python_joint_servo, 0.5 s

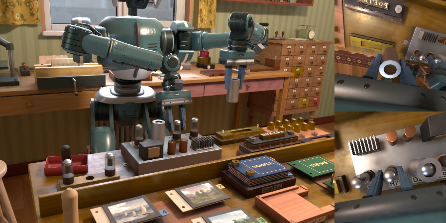R joints 96 4 -104 91 -105 72 -100, 473 71 790, 34 6 -94, 18 -98 0, 33. L joints 100 56 -85 101 98 -101 57, 454 272 920, 0 0 -100, 17 -99 1, 39. Torso joints 254. Camera 1402 -241 1142, -92 27 -29, 27 96 4
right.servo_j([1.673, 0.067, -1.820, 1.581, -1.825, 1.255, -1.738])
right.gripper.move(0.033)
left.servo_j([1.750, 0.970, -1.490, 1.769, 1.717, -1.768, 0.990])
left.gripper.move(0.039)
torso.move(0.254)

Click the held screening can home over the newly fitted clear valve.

right.servo_j([1.711, 0.078, -1.789, 1.595, -1.785, 1.287, -1.752])
right.gripper.move(0.039)
left.servo_j([1.750, 0.966, -1.490, 1.769, 1.717, -1.767, 0.995])
left.gripper.move(0.031)
